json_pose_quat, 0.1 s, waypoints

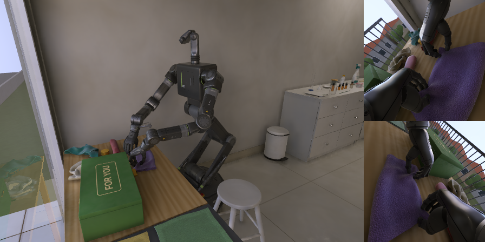R 544 36 720, 0 0 -100, 80 61 0, 22, tips 15 30 123, 20 65 124, 4 69 124, -13 65 122, -28 67 109. L 571 182 719, 0 0 -100, -66 75 0, 17, tips 16 -35 122, 21 -65 124, 4 -68 124, -13 -66 122, -28 -67 109. Base. Camera 1001 1274 1419, -53 -77 -35, -82 57 -1
{"right": {"position": [0.544, 0.036, 0.720], "rotation": [0.000, 0.444, 0.896, 0.003], "gripper": 0.022, "thumb": [0.015, 0.030, 0.123], "index": [0.020, 0.065, 0.124], "middle": [0.004, 0.069, 0.124], "ring": [-0.013, 0.065, 0.122], "little": [-0.028, 0.067, 0.109]}, "left": {"position": [0.571, 0.182, 0.719], "rotation": [0.001, -0.355, 0.935, -0.001], "gripper": 0.017, "thumb": [0.016, -0.035, 0.122], "index": [0.021, -0.065, 0.124], "middle": [0.004, -0.068, 0.124], "ring": [-0.013, -0.066, 0.122], "little": [-0.028, -0.067, 0.109]}, "base": [0.000, 0.000, 0.000]}

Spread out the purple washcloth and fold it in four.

{"right": {"position": [0.545, 0.037, 0.718], "rotation": [0.000, 0.448, 0.894, 0.004], "gripper": 0.008, "thumb": [0.016, 0.043, 0.120], "index": [0.020, 0.058, 0.123], "middle": [0.004, 0.065, 0.124], "ring": [-0.013, 0.064, 0.122], "little": [-0.028, 0.066, 0.109]}, "left": {"position": [0.571, 0.183, 0.716], "rotation": [0.001, -0.359, 0.933, -0.001], "gripper": 0.009, "thumb": [0.017, -0.042, 0.120], "index": [0.021, -0.060, 0.123], "middle": [0.004, -0.064, 0.124], "ring": [-0.013, -0.064, 0.122], "little": [-0.028, -0.065, 0.109]}, "base": [0.000, 0.000, 0.001]}
